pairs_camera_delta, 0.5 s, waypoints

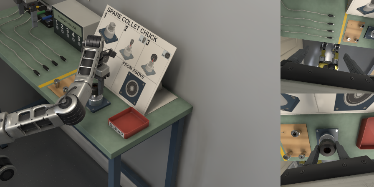R -178 -20 1835, -5 78 63, 80 41 -44, 49. L -449 -304 1864, -4 78 63, 59 53 -61, 110. Base. Camera 1221, 5 -78 -63

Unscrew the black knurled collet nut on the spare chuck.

R: rotation rx=+0.0 ry=+0.2 rz=+0.2 grip=+11 | L: position x=+0 y=+0 z=+0 | base forward=+0 left=+0 turn_left=+0.0
